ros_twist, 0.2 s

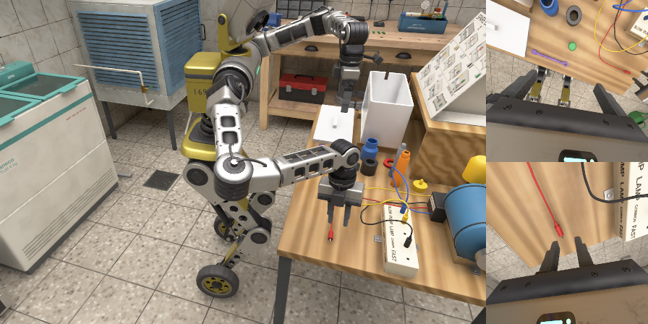R 392 -390 80, 9 -11 -99, 96 -27 11, 30. L 400 -53 286, 0 0 -100, 0 -100 0, 110. Base. Camera 233 -1038 727, -14 80 -59, 99 16 -1

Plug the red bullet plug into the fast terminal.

right_twist: {linear: {x: -0.030, y: 0.031, z: -0.080}, angular: {x: -0.91, y: 0.50, z: 0.35}}
right_gripper: {position: 0.030}
left_twist: {linear: {x: 0.000, y: 0.000, z: 0.000}, angular: {x: 0.00, y: 0.00, z: 0.00}}
left_gripper: {position: 0.110}
cmd_vel: {linear: {x: 0.000, y: 0.000}, angular: {z: 0.00}}
